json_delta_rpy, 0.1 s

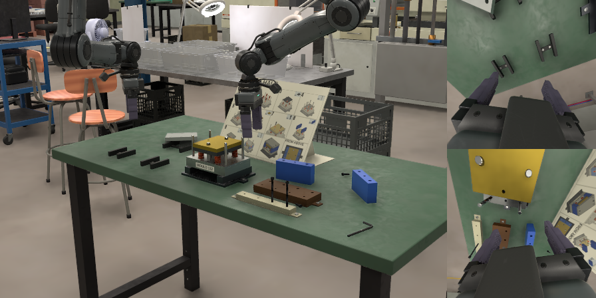R 136 -226 158, -1 -5 -100, 97 -23 1, 94. L 300 200 171, 0 0 -100, -94 -34 0, 94. Base. Camera -1612 -356 622, 95 12 -29, 12 -99 -2

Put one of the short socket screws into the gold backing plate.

{"base": {"forward": -4.8, "left": -9.9, "turn_left": 2.1}}
